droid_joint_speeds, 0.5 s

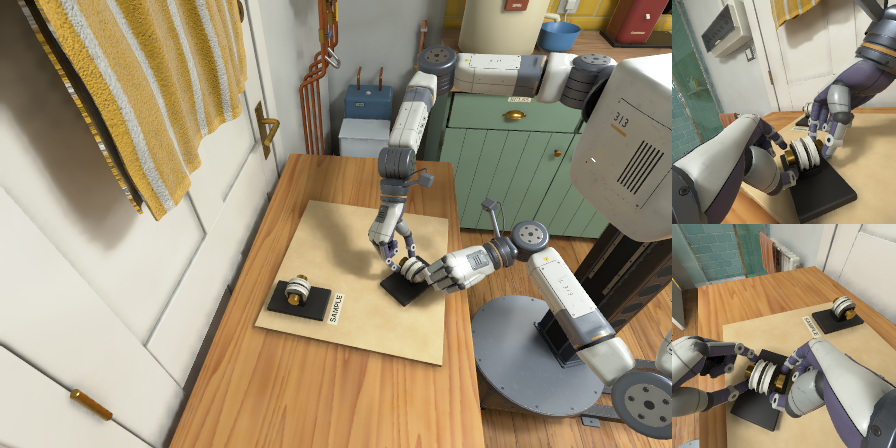R joints 87 38 -103 95 97 -38 37, 546 -31 63, -37 38 -85, 87 46 -17, 19, tips 15 23 125, 15 71 125, 6 44 74, -10 40 66, -21 39 60. L joints 38 26 -76 122 -29 -91 105, 514 23 62, 62 -25 -74, -76 -40 -51, 20, tips 15 -23 124, 15 -71 125, 7 -43 74, -10 -40 66, -21 -39 60. Torso joints 658. Camera 779 467 730, -11 -69 -71, -98 20 -4

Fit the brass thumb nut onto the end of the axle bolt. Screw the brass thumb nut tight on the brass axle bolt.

[0.04, 0.06, 0.04, 0.03, 0.06, -0.06, -0.05, 0.80, 0.000, 0.000, 0.000, 0.000, 0.000, 0.000, 0.000, 0.000, 0.000, 0.000, 0.000, 0.000, 0.000, 0.000, 0.000, 0.00, 0.04, 0.06, 0.16, 0.08, -0.08, -0.07, 0.80, 0.000, 0.000, 0.000, 0.000, 0.000, 0.000, 0.000, 0.000, 0.000, 0.000, 0.000, 0.000, 0.000, 0.000, 0.000, 0.000]
